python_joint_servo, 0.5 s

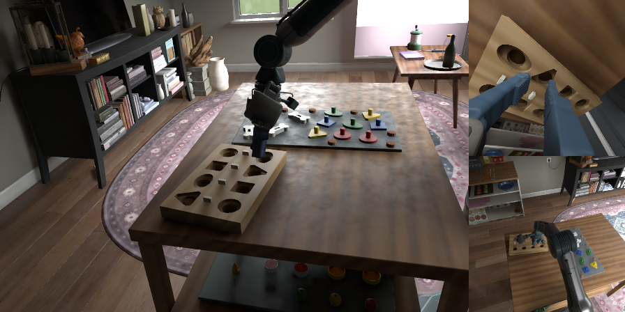R joints -5 45 84 17 42 -24, 697 111 85, 14 22 -97, -30 94 16, 31. Torso joints 153. Base. Camera 483 920 529, 29 -83 -47, -96 -28 -8
arm.servo_j([-0.091, 0.793, 1.468, 0.305, 0.735, -0.417])
arm.gripper.move(0.031)
torso.move(0.153)
base.move(0.000, 0.000, 0.000)

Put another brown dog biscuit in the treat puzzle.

arm.servo_j([0.049, 0.680, 1.682, 0.235, 0.793, -0.685])
